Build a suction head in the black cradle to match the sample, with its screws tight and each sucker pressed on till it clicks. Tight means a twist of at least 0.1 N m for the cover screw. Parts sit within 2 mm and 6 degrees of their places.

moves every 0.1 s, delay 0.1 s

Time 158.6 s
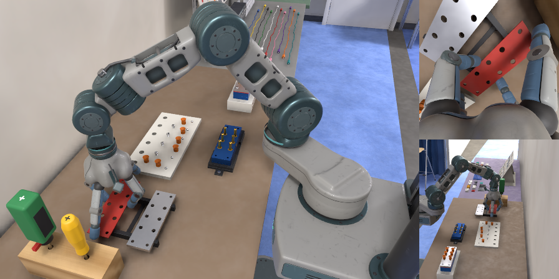C539 R445649379500600500404500528051t500465657i606500652m500535657r396500653e507551395

R519477517499500500500
R532481527i498500501r503500501
R540488535498500501500i496500502
R543493537
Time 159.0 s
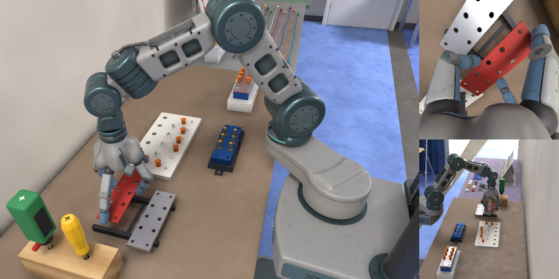C539 R452642385500600499404500528051t500465657i604500653m500535657r400500655e516546400

R543495537i497500502r502500501
R542496537499500500500i497500501
R543496538
R543496538498500500500
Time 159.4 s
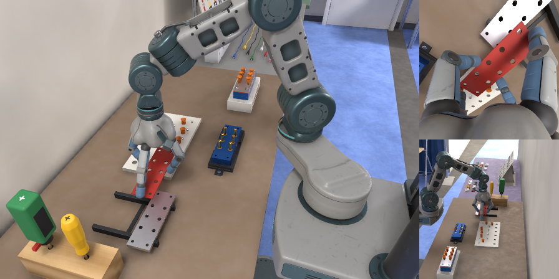C539 R470639401498600497404499527051t500465657i600500655m500535657r402500656e534539409

R543496537i498500501
R543496537499500499500
R543496537499500499500
R543496537499500500500
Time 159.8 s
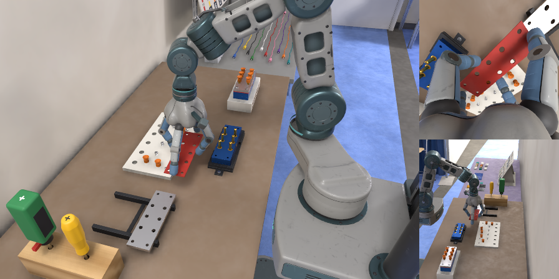C539 R490637419497600495404499527051t500465657i598500656m500535657r403500656e556535416

R543496537499500500500
R543497537499500500500
R538501534
R532506529499500500500
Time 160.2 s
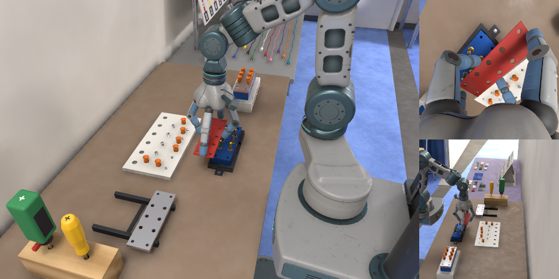C539 R508636435496600493404498527051t500465657i597500656m500535657r403500656e570534418

R523511520
R512513511
R504511504500501499500
hold
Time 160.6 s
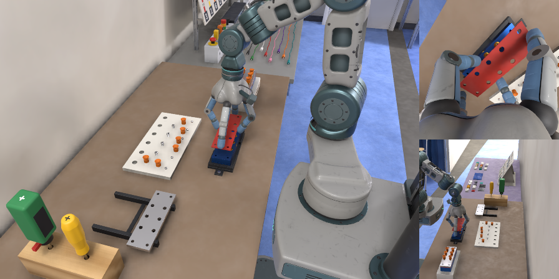C539 R516641442496600492404498527051t500465657i597500656m500535657r403500656e570535419

hold
hold
hold
R500501499499500500500
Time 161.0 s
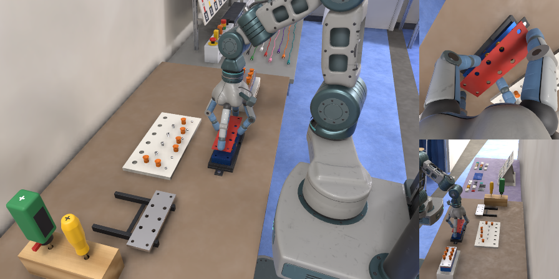C539 R516641442497600492404499528051t500465657i597500656m500535657r403500656e570535419

R500502499497500500500
R500502500
R500503501
R500504500e501503503
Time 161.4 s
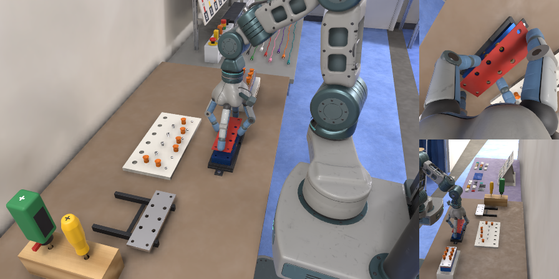C539 R516642442497599490404500528051t500465657i597500656m500535657r403500656e569535420

R500504500
R500503500
R499503500
hold
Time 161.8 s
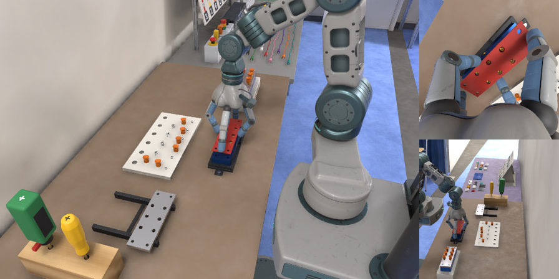C539 R516644442497599490404500528051t500465657i597500656m500535657r403500656e569536421

R501501500
hold
R500500500
hold
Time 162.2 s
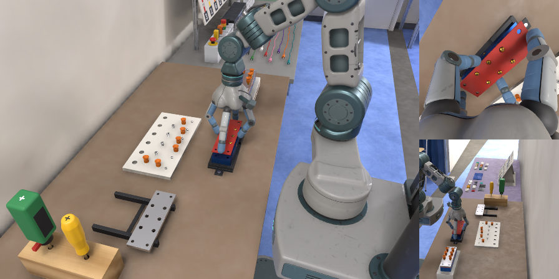C539 R516644442497599490404500528051t500465657i597500656m500535657r403500656e569536421

R500504500
R500511500
R500514500
R500512500
R500506500
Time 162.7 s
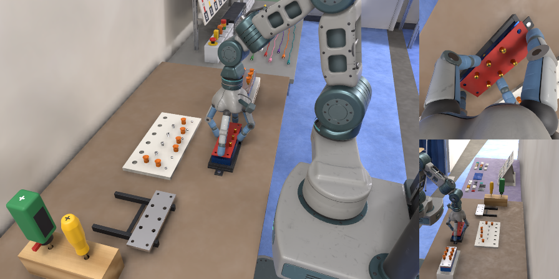C539 R516648442497599490404500528051t500465657i597500656m500535657r403500656e567537423

R500502500
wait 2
Rt500505499m500492498
Rt500501500m500501500
Rt500498500m500502500
Rt500496500m500504500
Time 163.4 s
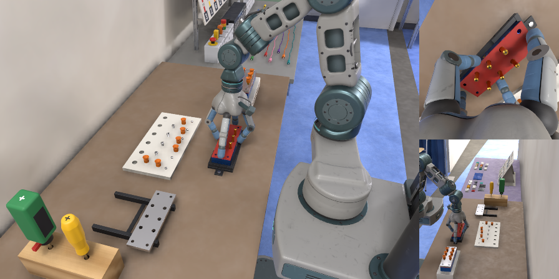C539 R516650442497599490404500528052t500465657i597500656m500535657r403500656e566537423

Rt500490500i508500496m500510500r492500496
Rt500489500i518500489m500510500r485500491
Rt500493500r485500491
Ri515500490m500503500r486500491
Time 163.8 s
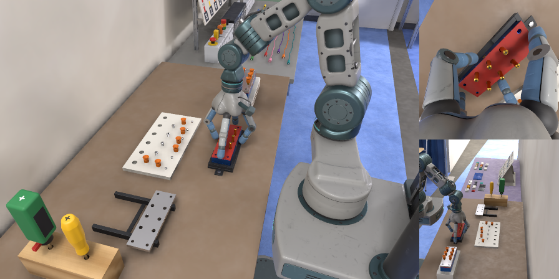C539 R516650442497599490404500528072t500454657i607500651m500545657r394500651e566537423

Ri512500491r488500491
Ri509500492r490500492
R500492499i506500494r492500493
R500478499
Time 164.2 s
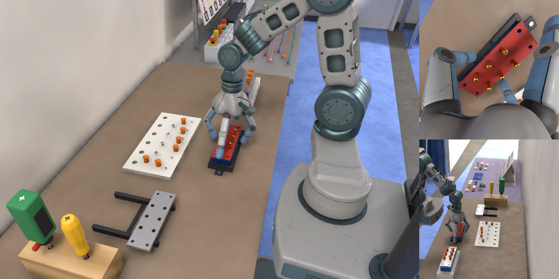C539 R516650442497599490404500528074t500453657i620500641m500546657r381500642e566537423

R495468492i502500498
R486466480501500500500i500500501r498500499
R477473467502500499500
R472484459i501500500
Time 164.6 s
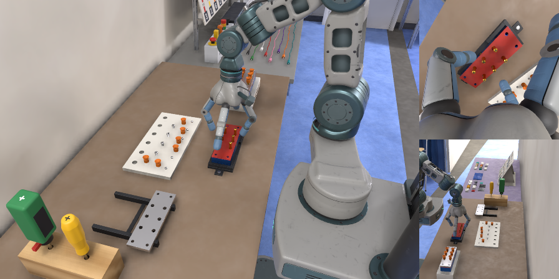C539 R513637436496600491404499528074t500453657i624500638m500546657r376500638e571534417

R470494456501500499500
R469498455501500499500
R469499454502500499500
R469499454
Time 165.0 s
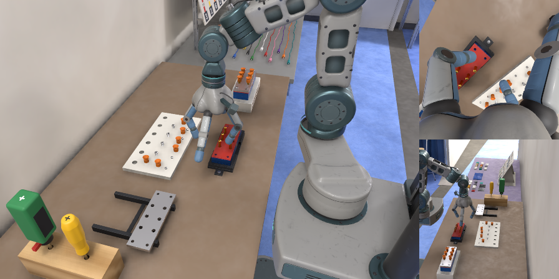C539 R502634420498600493404500528074t500453657i624500638m500546657r376500638e566534415

R470499455501499500500
R470499455501499500500
R469500454501499500500
R469500454501500500500
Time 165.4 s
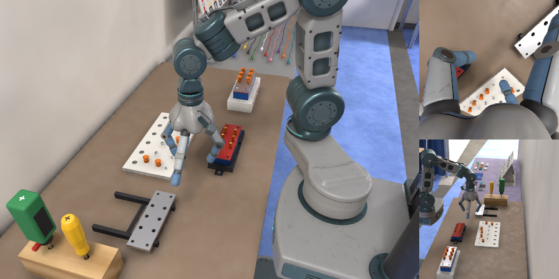C539 R488634399499600496404500528074t500453657i624500638m500546657r376500638e549535410

R469500455502500500500
R470500455
R471502457501500500500e467511480
R473506461501500500500e468511479
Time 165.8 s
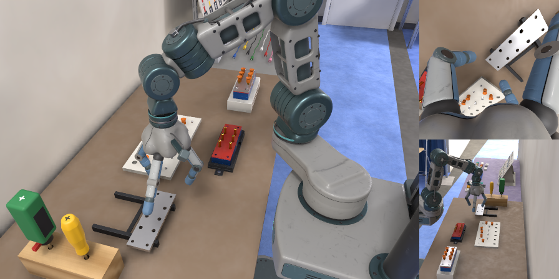C539 R476634382500600498404500528074t500453657i624500638m500546657r376500638e537537404

R480511470
R487516481501499501500
R495514492
R500507499
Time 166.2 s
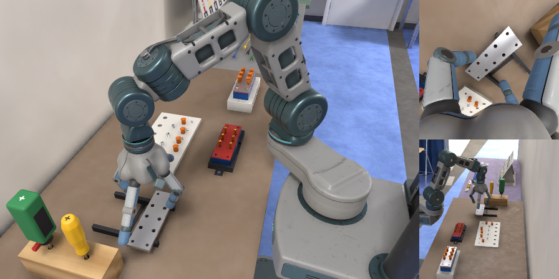C539 R467638368500600500404500527074t500453657i624500638m500546657r376500638e526541396

hold
R500500500
hold
R500501500
R500512500
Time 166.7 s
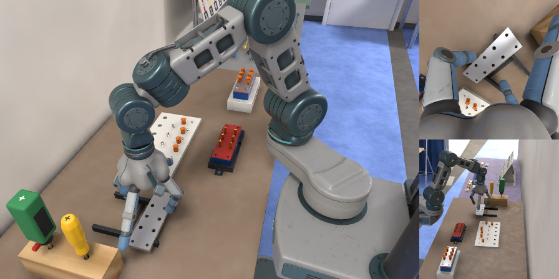C539 R467640368500600500404500527074t500453657i624500638m500546657r376500638e525541395

R500523500
R500527500
R500524500
R501519500
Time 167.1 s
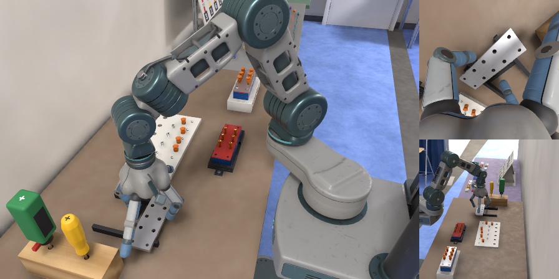C539 R467648368500600500404500527074t500453657i624500638m500546657r376500638e522543394

R500513500
R500506500
hold
hold
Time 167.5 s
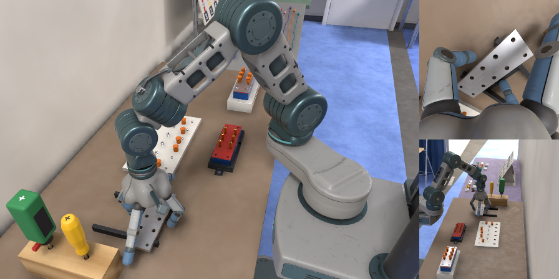C539 R467653368500600500404500527074t500453657i624500638m500546657r376500638e519545392

R500500500
hold
Rt500504500m500495500
hold
Rt500504500m500495500
Rt500504500m500495500
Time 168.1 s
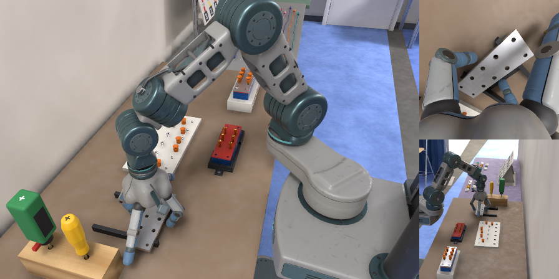C539 R467653368500600500404500527066t500457657i624500638m500542657r376500638e519545392

Rt500504500m500495500
Rt500504500m500495500
Rt500504500m500495500
Rt500504500m500495500
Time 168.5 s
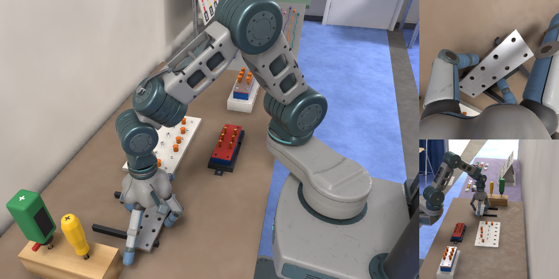C539 R467653368500600500404500527056t500462657i624500638m500537657r376500638e519545392

Rt500504500m500495500
Rt500501500m500501500
Rt500504499i499500501m500491497r501500501
Rt500510496i496500504m500482493r504500504
Rt500515495i493500506m500475490r507500506
Rt500514495i493500506m500477491r507500506
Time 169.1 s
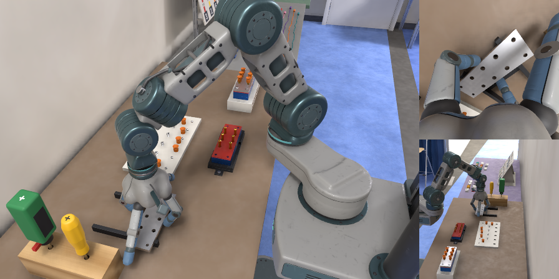C539 R467654368500600500404500527051t500464657i622500640m500534657r378500640e519545392

R502493503t500514495i493500506r507500506
R507481509i493500505r507500505
R515475520i493500505r507500505
R524477534i493500505r507500505
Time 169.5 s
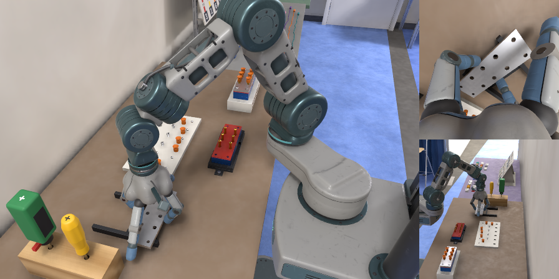C539 R469649371499600500404499527050t500465657i614500647m500534657r386500647e525542396

R530483544i493500505r507500505
R532488547i493500504r507500504
R533491547500500499500i497500502r503500502
R533492547i500500499r500500499
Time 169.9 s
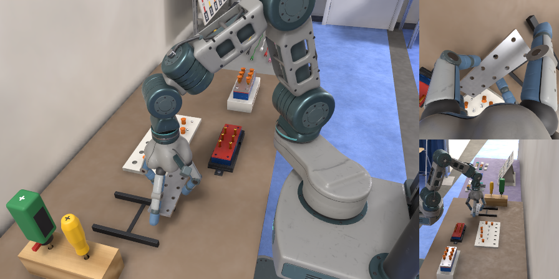C539 R480643386499600500404499527050t500465657i607500652m500534657r393500652e537538404

R533492547i498500501r502500501
R532492547
R532491547i495500503r505500503
R532491547
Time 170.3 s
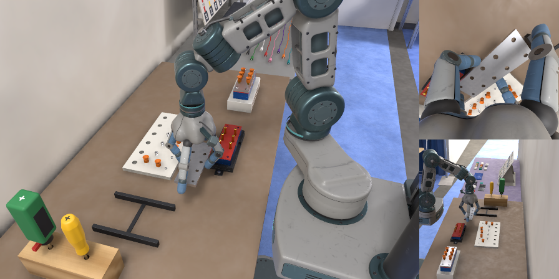C539 R493640406499600500404499527050t500465657i604500653m500534657r396500653e554535412

R533492546
R533493546
R530497543
R526502537
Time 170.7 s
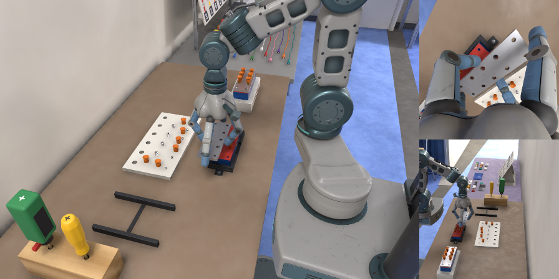C539 R509636428499600500404499527050t500465657i601500655m500534657r399500655e570534415

R518508526
R509512514
R503510505
R500505501500500500500
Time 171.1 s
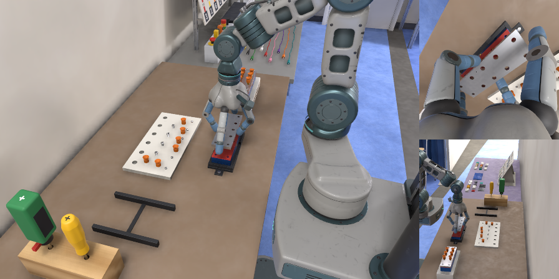C539 R515640438500600500404500527050t500465657i601500655m500534657r399500655e571534416

hold
hold
hold
R500500499501501500500
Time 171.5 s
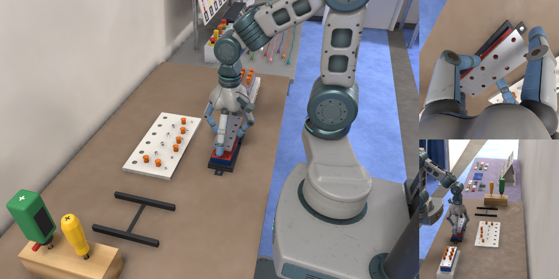C539 R515641438500600500404500527050t500465657i601500655m500534657r399500655e570534417

R500502499
R500503500501500500500
R499503500
R500503500
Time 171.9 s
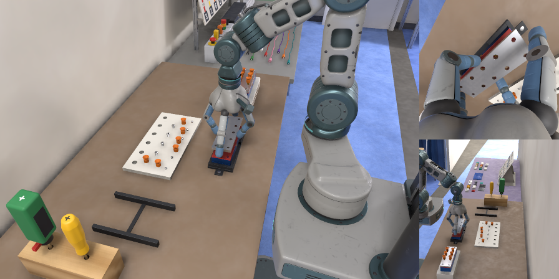C539 R515642438500600501404499528050t500465657i601500655m500534657r399500655e570534417

R500503500
R500503500
R500503500
hold
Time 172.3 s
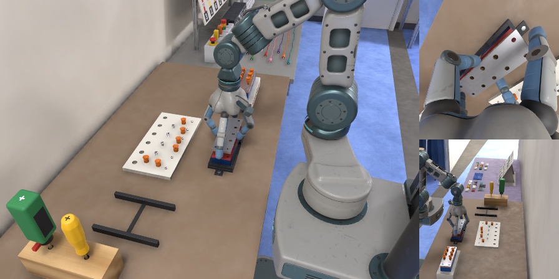C539 R515644438500600501404499528050t500465657i601500655m500534657r399500655e569534417

hold
hold
R500506500
R500512500e493504505
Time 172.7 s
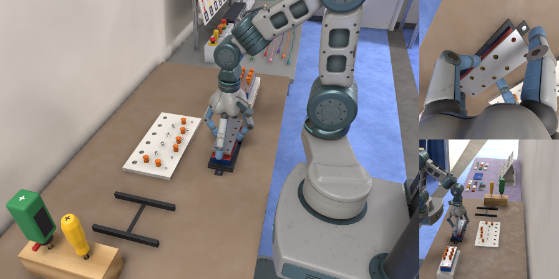C539 R515644438500600501404499528050t500465657i601500655m500534657r399500655e569534417

R500512500e494504505
R501507500
R500503499
hold
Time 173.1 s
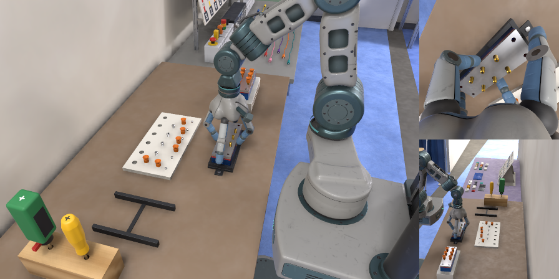C539 R515648438500600501404499528050t500465657i601500655m500534657r399500655e566535419

hold
R500501500t500510497m500482494
Rt500503499m500494498
Rt500499500m500501500
Rt500497500m500503500
Rt500495500m500505500
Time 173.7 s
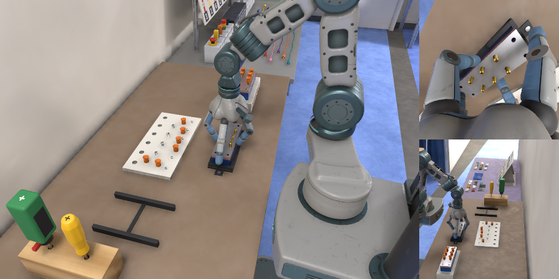C539 R515648438499600501404499528053t500463657i601500655m500535657r399500655e566535419

Rt500489500i511500493m500512500r489500493
Rt500492501i517500489r483500489
Ri517500488m500507500r483500488
Ri512500491r488500491
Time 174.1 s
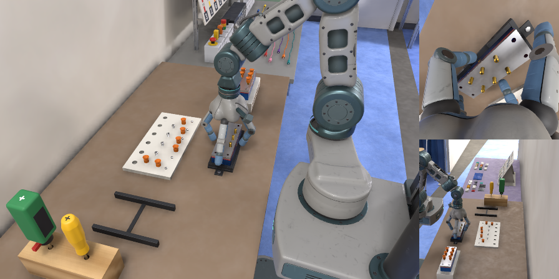C539 R515649438500600501404499528074t500454657i615500646m500546657r385500646e566535419

Ri508500493r492500493
R500498500i506500495r494500495
R500488500
R500478500
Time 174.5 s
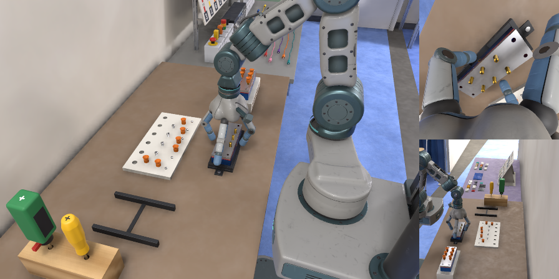C539 R515648438500600501404500528074t500453658i622500640m500547657r378500640e566535419

R500476500
R499480500i501500499r499500499
R499489500
R500496500
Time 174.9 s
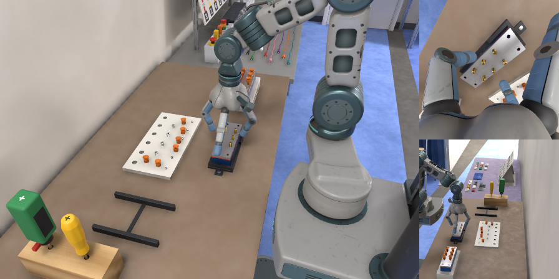C539 R515639438499600501404499528074t500454658i624500639m500547657r376500639e572534416

hold
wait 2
Rt500493502i496500503m500507502r504500503
Rt500478504i487500510m500522504r513500510
Rt500463502i477500516m500537502r523500516
